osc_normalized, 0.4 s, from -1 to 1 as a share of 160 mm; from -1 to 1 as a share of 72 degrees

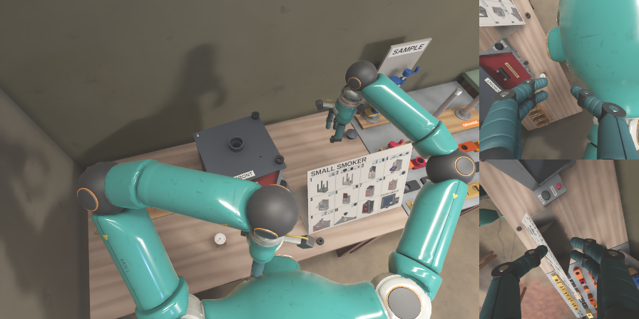R 537 -237 386, 1 0 -100, 98 -22 1, 35, tips 0 -27 145, 12 25 147, -12 25 147. L 173 55 503, 0 0 -100, -95 33 0, 35, tips 0 27 146, 12 -25 147, -12 -25 147. Base. Camera 42 116 1109, 50 -6 -86, -10 -99 1

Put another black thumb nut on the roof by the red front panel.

[0.000, 0.000, 0.000, 0.000, 0.000, 0.000, 0.45, 0.000, 0.000, 0.000, 0.000, 0.000, 0.000, 0.000, 0.000, 0.000, 0.000, 0.000, 0.000, 0.000, 0.000, 0.000, 0.44, 0.000, 0.000, 0.000, 0.000, 0.000, 0.000, 0.000, 0.000, 0.000, 0.016, 0.414, -0.118]
